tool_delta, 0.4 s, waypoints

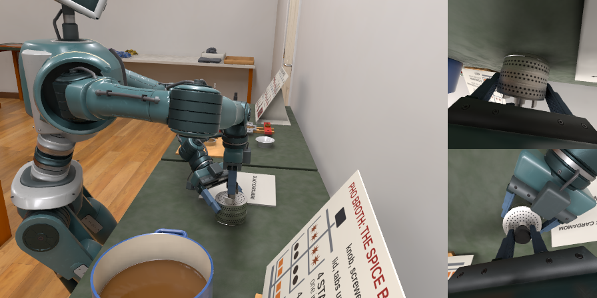R 41 431 844, 0 100 -1, 9 1 100, 31. L 38 483 847, 58 50 -64, 74 -1 67, 88. Base. Camera 531, 2 36 93, 100 -4 0

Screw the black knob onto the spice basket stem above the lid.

R500500500499500607492 L500500500500500500492 B500500500
